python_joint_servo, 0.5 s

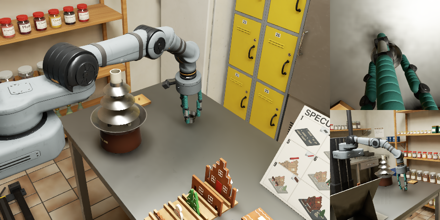R joints 4 -21 88 38 -15 53 -1, 734 142 926, 14 3 -99, 7 -100 -2, 54. Torso joints 977. Base. Camera -31 -774 1748, 47 68 -56, 82 -57 1
arm.servo_j([0.069, -0.360, 1.539, 0.661, -0.257, 0.932, -0.021])
arm.gripper.move(0.054)
torso.move(0.977)
base.move(0.000, 0.000, 0.000)

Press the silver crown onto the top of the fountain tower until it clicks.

arm.servo_j([0.359, -0.775, 1.149, 1.087, -0.267, 0.898, 0.127])
arm.gripper.move(0.045)
torso.move(0.978)
